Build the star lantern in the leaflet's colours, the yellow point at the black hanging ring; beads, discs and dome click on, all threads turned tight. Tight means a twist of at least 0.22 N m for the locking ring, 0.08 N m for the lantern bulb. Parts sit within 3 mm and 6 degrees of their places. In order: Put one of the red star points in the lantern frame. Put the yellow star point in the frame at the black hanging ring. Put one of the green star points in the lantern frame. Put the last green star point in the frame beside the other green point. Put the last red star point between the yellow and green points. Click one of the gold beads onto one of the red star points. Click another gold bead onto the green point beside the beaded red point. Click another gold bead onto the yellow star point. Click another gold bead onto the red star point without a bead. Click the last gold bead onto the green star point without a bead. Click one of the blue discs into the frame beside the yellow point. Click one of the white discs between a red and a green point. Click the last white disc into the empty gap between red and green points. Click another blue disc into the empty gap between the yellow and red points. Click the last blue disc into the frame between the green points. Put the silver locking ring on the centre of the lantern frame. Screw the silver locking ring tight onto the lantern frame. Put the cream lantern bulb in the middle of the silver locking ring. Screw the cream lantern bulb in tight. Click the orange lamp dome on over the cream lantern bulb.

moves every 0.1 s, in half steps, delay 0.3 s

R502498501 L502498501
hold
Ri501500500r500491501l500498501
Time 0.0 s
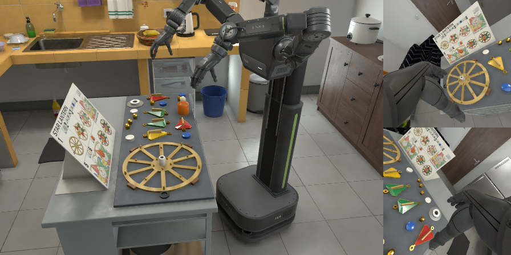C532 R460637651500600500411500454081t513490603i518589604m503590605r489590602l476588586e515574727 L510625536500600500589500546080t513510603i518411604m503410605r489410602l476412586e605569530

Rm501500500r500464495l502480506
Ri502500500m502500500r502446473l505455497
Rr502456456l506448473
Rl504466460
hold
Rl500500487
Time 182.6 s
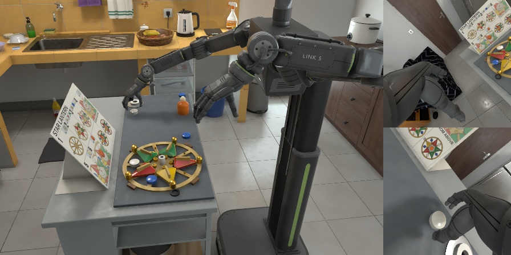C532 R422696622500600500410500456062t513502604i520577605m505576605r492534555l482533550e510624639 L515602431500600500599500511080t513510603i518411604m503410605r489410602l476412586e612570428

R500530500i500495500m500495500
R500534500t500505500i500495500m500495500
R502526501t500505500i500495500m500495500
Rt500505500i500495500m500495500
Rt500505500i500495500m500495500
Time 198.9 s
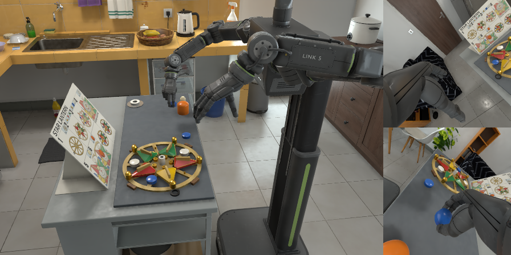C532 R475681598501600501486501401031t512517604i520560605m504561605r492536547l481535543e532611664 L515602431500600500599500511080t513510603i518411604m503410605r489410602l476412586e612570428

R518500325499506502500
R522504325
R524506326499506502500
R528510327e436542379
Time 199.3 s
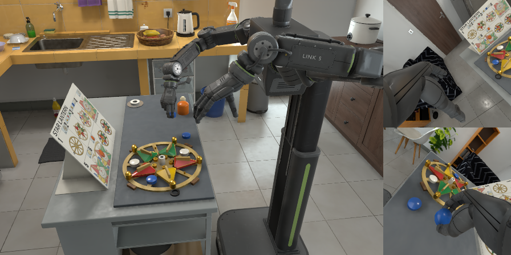C532 R476680571501600501483501401031t512517604i520560605m504561605r492536547l481535543e519615654 L515602431500600500599500511080t513510603i518411604m503410605r489410602l476412586e612570428

R532512329499506502500e445542370
R536516330e456542363
R539520332499506502500e468546356
R544528332e483548352
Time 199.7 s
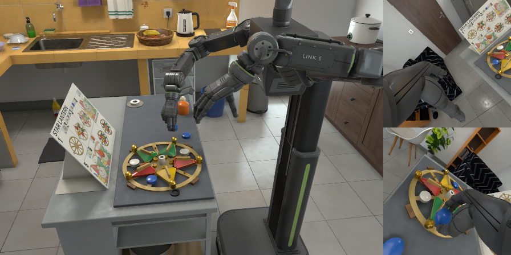C532 R479682544501600501481501402031t512517604i520560605m504561605r492536547l481535543e508622637 L515602431500600500599500511080t513510603i518411604m503410605r489410602l476412586e612570428

R546536336499506502500e495548348
R546544351e508544357
R543552370499504502500
R534556405
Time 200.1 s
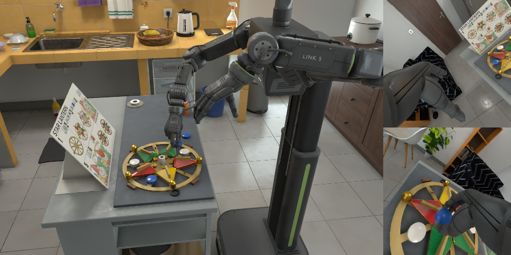C532 R485685518501600501478501402031t512517604i520560605m504561605r492536547l481535543e502629616 L515602431500600500599500511080t513510603i518411604m503410605r489410602l476412586e612570428

R524552439499502502500
R513538470
hold
Rt501520495i499491498m501491498
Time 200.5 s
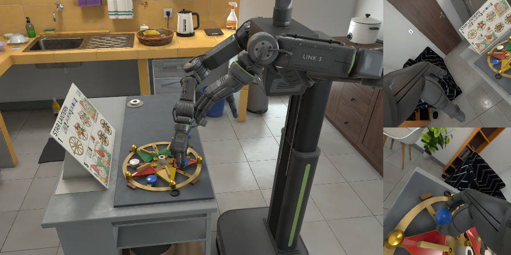C532 R491693498501600501476501403031t512517604i520560605m504560605r492536547l481535543e504635595 L515602431500600500599500511080t513510603i518411604m503410605r489410602l476412586e612570428

Rt501516496i499493498m501493498
hold
hold
hold
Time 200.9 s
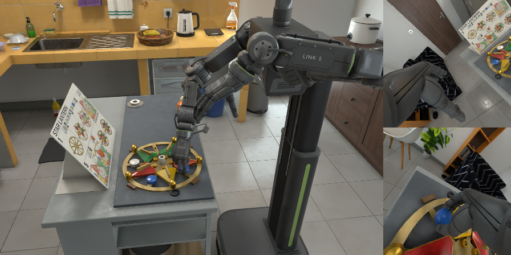C532 R491696495501600500476500403031t512517604i520560605m505561605r492536547l481535543e506637590 L515602431500600500599500511080t513510603i518411604m503410605r489410602l476412586e612570428

hold
R502500504
hold
R502498504
R502498504
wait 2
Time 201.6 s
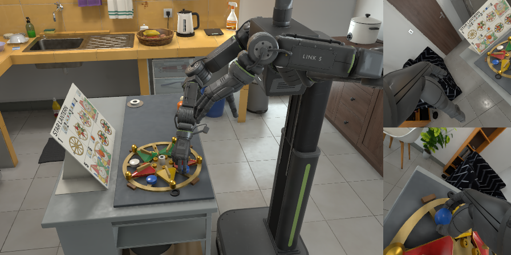C532 R491697495501600500476500403031t512517604i521560605m505561605r492536547l481535543e506638591 L515602431500600500599500511080t513510603i518411604m503410605r489410602l476412586e612570428

hold
R503500502
hold
R504502501
R504504501
R503506502
R502508501
R501508503
R501508503
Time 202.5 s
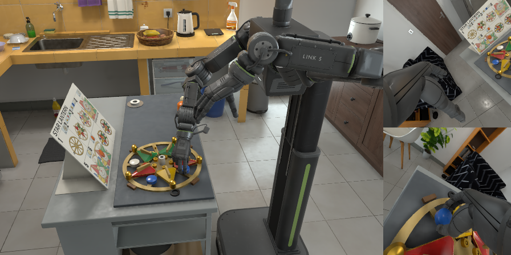C532 R492697495501600500476500403031t512517604i521560605m505561605r492536547l481535543e506638591 L515602431500600500599500511080t513510603i518411604m503410605r489410602l476412586e612570428

hold
hold
R502500501
hold
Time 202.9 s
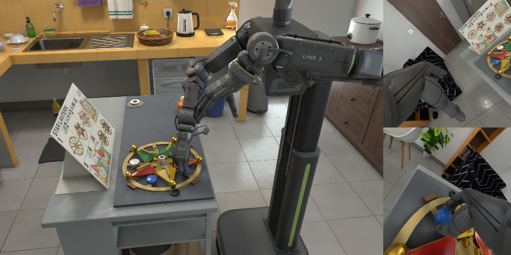C532 R492698495501600500476500403031t512517604i521560605m505561605r492536547l481535543e507638590 L515602431500600500599500511080t513510603i518411604m503410605r489410602l476412586e612570428

hold
Rt503516497
Rt503520495i498491498m500490497
R502504504t504529491i498486497m499486495r500500501
R502508504t503531489i498485496m499485494
R502512504t503531489i498484496m499484494
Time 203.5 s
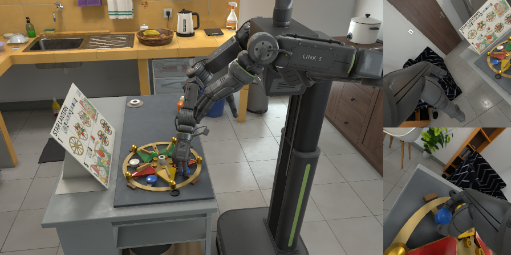C532 R492699495501600500476500403031t512517604i521560605m505561605r492536547l481535543e507639590 L515602431500600500599500511080t513510603i518411604m503410605r489410602l476412586e612570428

R502514501
R502514501
R502518501t503534487i498482495m501483494r500500499
R501522503t504538483i497480494m501481493
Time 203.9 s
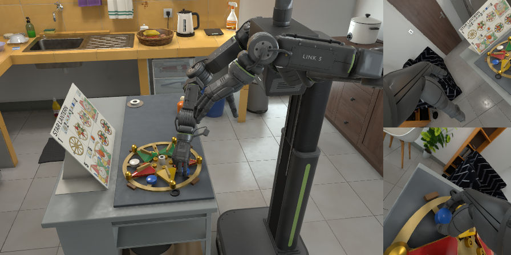C532 R492700495501600500476500403030t513518604i520560605m504561605r492536547l481535543e507639590 L515602431500600500599500511080t513510603i518411604m503410605r489410602l476412586e612570428

R501524503t504541480i497479493m500479492
R502524504
R502522504
hold
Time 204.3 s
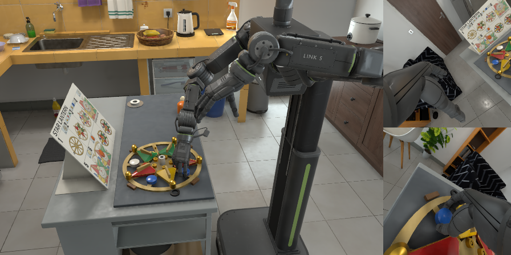C532 R492701495500600500476500403030t513518604i520559605m505560605r492536547l481535543e508639590 L515602431500600500599500511080t513510603i518411604m503410605r489410602l476412586e612570428

hold
R499510504t503533488i498484496m500484495
R499500504t501512498i499495499m500494499
R499498504t500499500i500501500m500501500
R499496504t500499500i500501500
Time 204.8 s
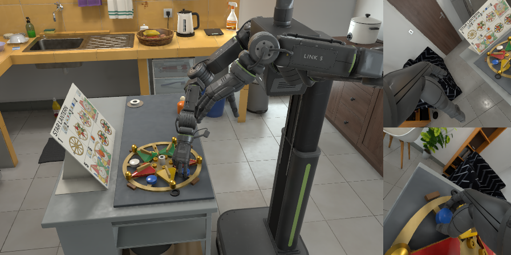C532 R492701495500600499476499403029t513518604i520558605m504560604r492536547l481535543e508640589 L516602431500600500599500511080t513510603i518411604m503410605r489410602l476412586e612570428

R501494506t500499499i500502500m500502500
R502488504t500499499i500502500m500502500
R502474504t499494499i500505500m500506500r500499501l500500501
R501458506500502500500t499489500i500512500m501513500l500500502
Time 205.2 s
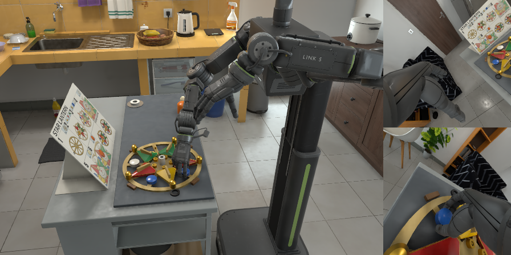C532 R492701495501600500476500403034t514515604i520561605m504561604r492536547l481535543e508640590 L515602431500600500599500511080t513510603i518411604m503410605r489410602l476412586e612570428

R502438523500508500500t499491501i500514500m502514500r500498505l500499503
R501426549500518500500t500496501i500507500m501506501r500499504l501498505e480478556
R501432589500532500500i499500500m501499501
R499446629500546500500i500497500m500496500r500500502l500500502
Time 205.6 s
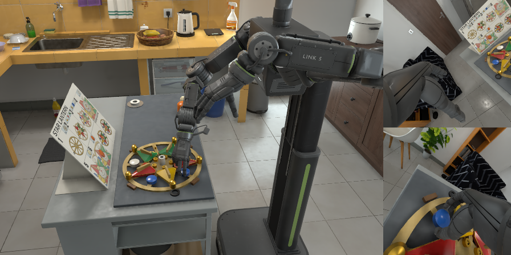C532 R492697496501600500475500403050t513508604i520570605m504571605r492535548l481535544e507639591 L515602431500600500599500511080t513510603i518411604m503410605r489410602l476412586e612570428

R498464655500556500500t500501500l500500501
R499478668500560500500r500500502l500500501
R499492672500562500500
R499502672501562498500r500500502e560500638
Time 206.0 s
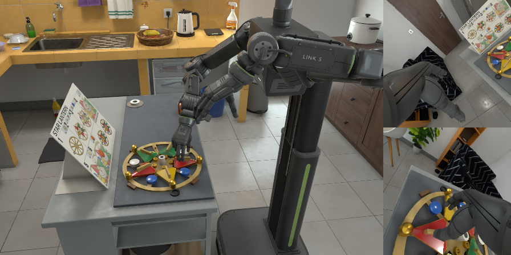C532 R491687509500600500460500409054t513506604i520573605m505573605r492534552l482534548e505637602 L515602431500600500599500511080t513510603i518411604m503410605r489410602l476412586e612570428

R499512672503562499500e569496632
R500522670503562499500e573488622
R501532659503558499500r500500501l501500501
R500542641502550501500
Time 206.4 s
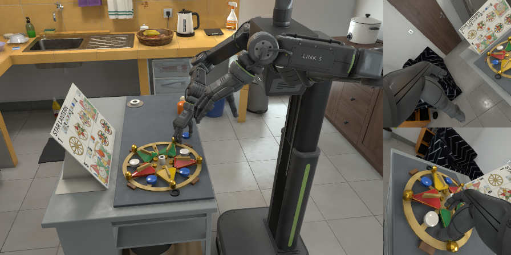C532 R491686534501600499432500426053t513506604i520572605m505572605r492534554l482533549e512639625 L515602431500600500599500511080t513510603i518411604m503410605r489410602l476412586e612570428

R500548605502536501500
R501548570502524501500l500499500
R502536537
hold
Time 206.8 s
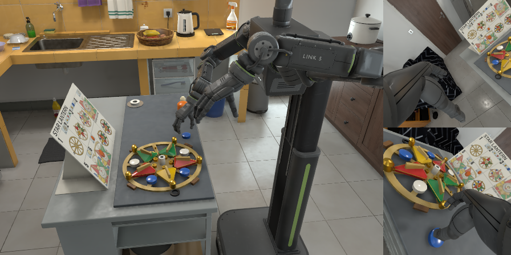C532 R490690558500600500414500449053t513506604i520572605m505572605r492534555l482533550e523637643 L515602431500600500599500511080t513510603i518411604m503410605r489410602l476412586e612570428

R503508507500502500500
hold
hold
R502500501
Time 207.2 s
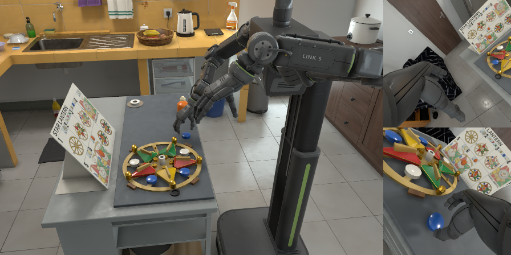C532 R490696564500600500410500456053t513506604i520572605m505572605r492534555l482532550e528637647 L515602431500600500599500511080t513510603i518411604m503410605r489410602l476412586e612570428

R502502501t500503500i500497500m500497500
R506510499t500505500i500495500m500495500
R510522499i500495500
R512532501t500505500i500495500m500495500
R508536503t500504500i500495500m500495500
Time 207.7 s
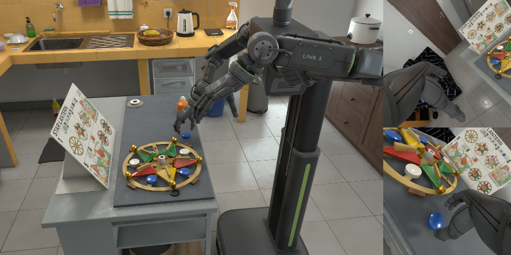C532 R490696564500600500410500456053t513507604i520572605m505572605r492534555l482532550e529637647 L515602431500600500599500511080t513510603i518411604m503410605r489410602l476412586e612570428

R505528503t499504500i500495500m500495500
Rt499504500i500495500m500495500
Rt500504500i500495500m500495500
Ri500498500m500499500
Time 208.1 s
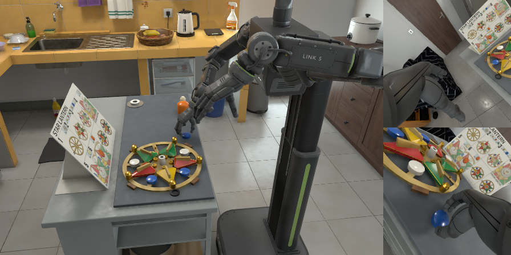C532 R491699564500600500410500456042t513512604i520566605m505566605r492534555l482532550e530639647 L515602431500600500599500511080t513510603i518411604m503410605r489410602l476412586e612570428

R502500501t501512498i499495499m500496499r500500498l500501499
Rt502521495i499491498m500492497l501500498
Rt502522494i499490497m500491496r500500497
Rt502522494i499487497m500488496l501500498
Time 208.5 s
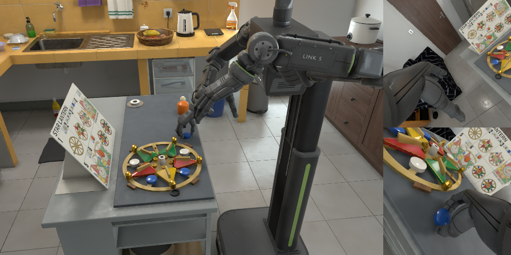C532 R492702564500600500410500456035t513514605i520562606m505562605r492534555l482532550e530640646 L515602431500600500599500511080t513510603i518411604m503410605r489410602l476412586e612570428

Rr500500498l500500498
Rr500500498l500500498
Rr500500498l500500498
hold
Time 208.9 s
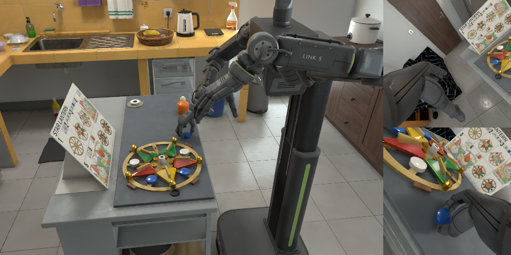C532 R492702564500600500410500456031t513517604i521561605m505561605r492534552l483533548e530640646 L515602431500600500599500511080t513510603i518411604m503410605r489410602l476412586e612570428

R502496501r500500498l500501498
R502482501
R497464498
R481440485r500501498l500501499e470480495
R459424468
R428424443
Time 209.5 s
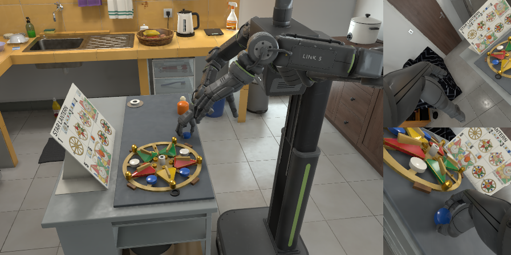C532 R492702564500600500410500456031t513517604i521561605m505561605r492534549l482534544e530640646 L515602431500600500599500511080t513510603i518411604m503410605r489410602l476412586e612570428

R403436422
R385460405r499501499l500501499
R378484398
R385512405e437506384
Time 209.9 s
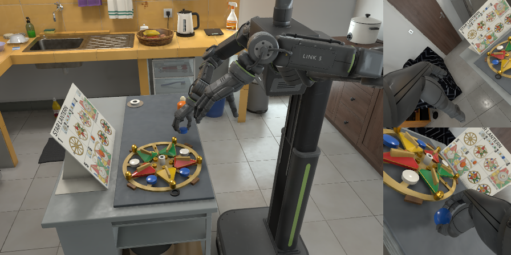C532 R487692560500600500410500456031t513517604i521561605m505561605r492535548l482535543e525637644 L515602431500600500599500511080t513510603i518411604m503410605r489410602l476412586e612570428

R399534417e452506391
R429548441
R457550464
R479538484
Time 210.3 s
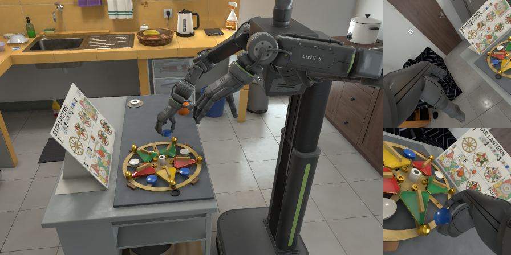C532 R468688545501600500410501456031t513517604i521561605m505561605r491536547l482535543e513638628 L515602431500600500599500511080t513510603i518411604m503410605r489410602l476412586e612570428

hold
hold
hold
hold
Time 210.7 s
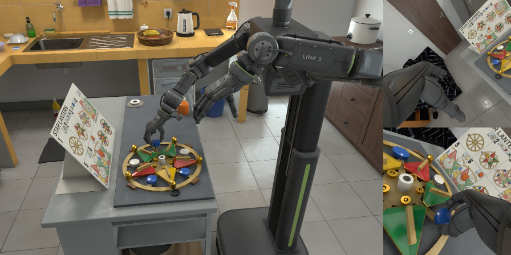C532 R459695537501600500410501456031t513517604i521561605m505561605r491536547l482536543e510639617 L515602431500600500599500511080t513510603i518411604m503410605r489410602l476412586e612570428

hold
R503500502
hold
R505502503
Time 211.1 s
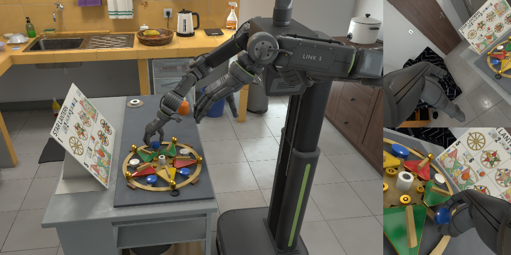C532 R459696537500600500410500456031t513517604i521561605m505561605r491536547l482536543e510640616 L515602431500600500599500511080t513510603i518411604m503410605r489410602l476412586e612570428

R503504502
R503506502
R502508501
R502508501
R502508501
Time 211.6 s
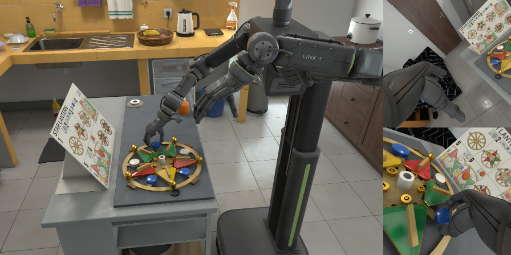C532 R459697537500600500410500456031t513517604i521561605m505561605r491536547l482536543e510640616 L515602431500600500599500511080t513510603i518411604m503410605r489410602l476412586e612570428

hold
hold
R502502504
hold
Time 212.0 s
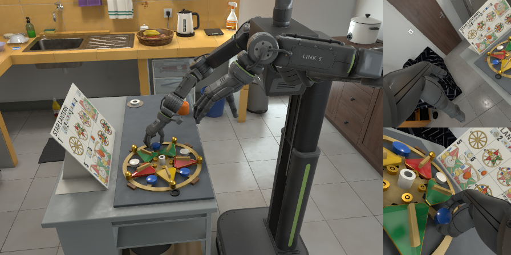C532 R459698537500600500410500456031t513517604i521561605m505561605r491536547l482536543e510641616 L515602431500600500599500511080t513510603i518411604m503410605r489410602l476412586e612570428

hold
hold
R502504501t503526492i497485496m499487496
R502508501t505538483i497478493m499481493
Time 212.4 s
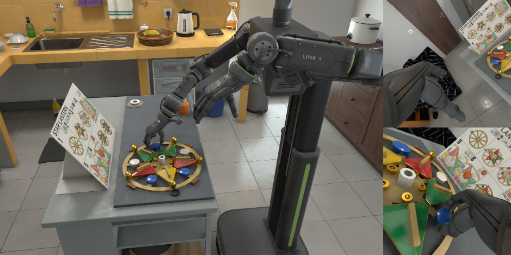C532 R459699537500600500410500456031t513517604i521561605m505561605r491536547l482536543e511641616 L515602431500600500599500511080t513510603i518411604m503410605r489410602l476412586e612570428

R502512501t505540481i497477492m499480492
R503514502t505541481i497476492m500479492
R503514502m500478491r500501500
R503516502
R503520502
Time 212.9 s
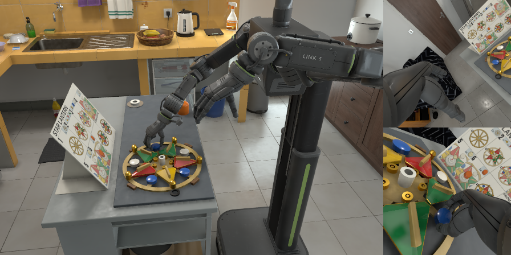C532 R459700537500600500410500456030t514518604i521560605m505561605r491536547l482536543e511641615 L515602431500600500599500511080t513510603i518411604m503410605r489410602l476412586e612570428

R503524502
R502524504
hold
Rt504541480i496478493m498479492
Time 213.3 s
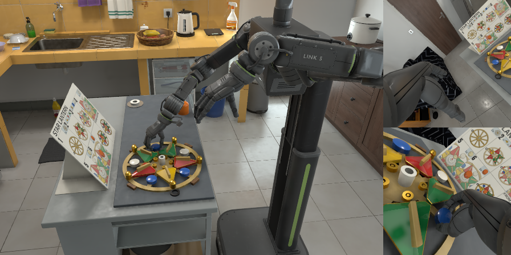C532 R459701537500600500410500456029t514518604i521559605m506560605r491536547l482536543e511642615 L515602431500600500599500511080t513510603i518411604m503410605r489410602l476412586e612570428

hold
hold
hold
R501510506t504532487i499483495m502484494
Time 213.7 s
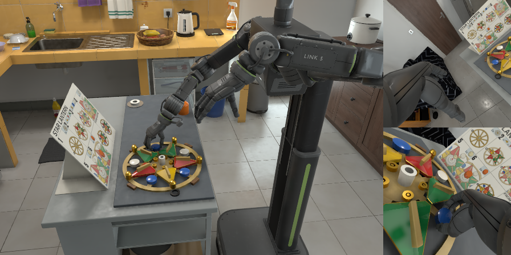C532 R459701537499600499410499456029t514518604i521559605m505560604r491536547l482536543e511642615 L516602431500600500599500511080t513510603i518411604m503410605r489410602l476412586e612570428

R501502506t501512498i500494499m501494499
R501498506t500499500i500501500m500500501
R502496504t500499500m499501500
R502494504t500499500i499502500m499502500
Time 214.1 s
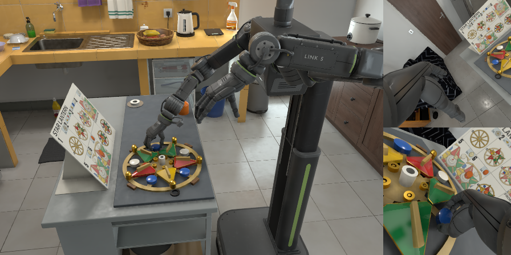C532 R459701537499600499410499456029t513518604i519559605m503560604r491536547l482536543e511642615 L516602431500600500599500511080t513510603i518411604m503410605r489410602l476412586e612570428

R503490507t500499500i499502500m500502500
R498480513500502500500t500495500i499505500m500506500r500499501l500499501
R493470529500506500500t500489500i500512500m501511500l501498502
R480468563500512500500t500486500i500518499m502516500r500498505l500499503e497478544
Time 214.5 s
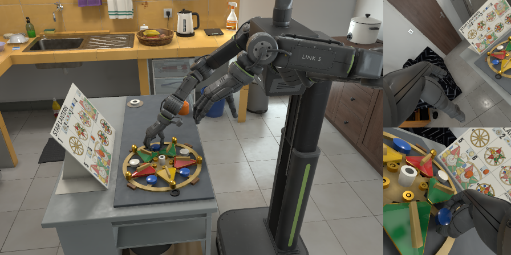C532 R459701537500600500410500456034t513515604i520562605m502562605r491536547l482536543e511642615 L515602431500600500599500511080t513510603i518411604m503410605r489410602l476412586e612570428

R465474599500518500500t500490500i501513499m502511500r500499503l501498504e503472564
R454480635500524500500i501504500m502504500r500499503l500499504
R446486658500528500500t500499500r500500504
R442490670500530500500l500500503
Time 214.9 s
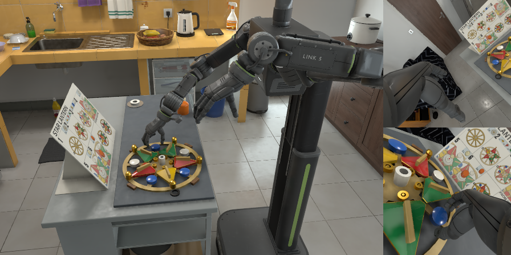C532 R458697540500600500409500458055t513506604i519574605m503573605r492535549l482534544e511640618 L515602431500600500599500511080t513510603i518411604m503410605r489410602l476412586e612570428

R441492677500532500500r500500503
R441494677500532500500i500499500e524464573
R441494677500532500500e520464564
R439494675502532501500r500500501e517464554
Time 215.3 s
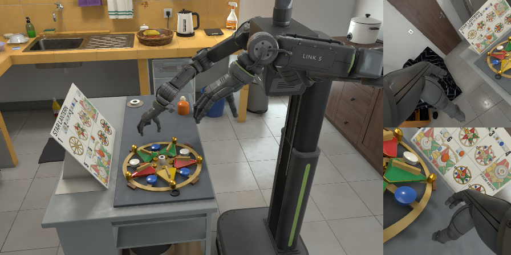C532 R450695562500600500404500471064t513501604i520578605m505577605r492534554l482533548e513636631 L515602431500600500599500511080t513510603i518411604m503410605r489410602l476412586e612570428

R439496675502532501500
R439498675502532501500
R441500677500532500500
R441500677500532500500
